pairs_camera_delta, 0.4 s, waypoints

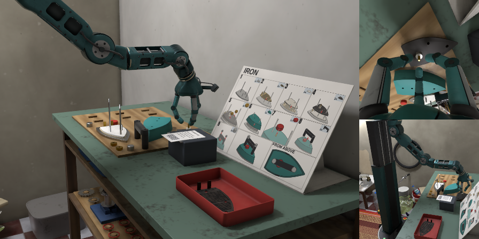R 31 1 1421, -1 97 26, -62 20 -76, 32, tips 0 -24 153, 21 12 152, -21 12 153. Base. Camera 440, 1 -96 -26

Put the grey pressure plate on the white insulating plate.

position x=+0 y=+30 z=+7 rotation rx=-0.1 ry=+0.4 rz=+0.2 grip=+1 thumb thumb_x=+0 thumb_y=+0 thumb_z=+0 index index_x=+1 index_y=+0 index_z=+0 middle middle_x=+0 middle_y=+0 middle_z=+0 | base forward=+0 left=+0 turn_left=+0.0
